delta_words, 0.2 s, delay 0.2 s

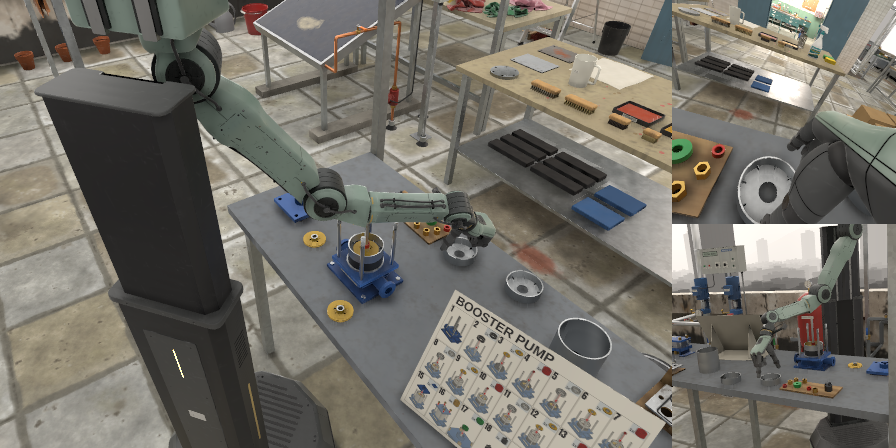R 384 984 1067, -12 96 24, 94 3 35, 79, tips 19 -10 148, 19 122 149, 8 52 90, -13 48 79. Base. Camera 1049, 0 65 76, 100 0 0

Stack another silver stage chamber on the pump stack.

R left 2 down 32 away 4 tipaway 0 close 1t500500500i500500500m500500500r500500500 B500500500
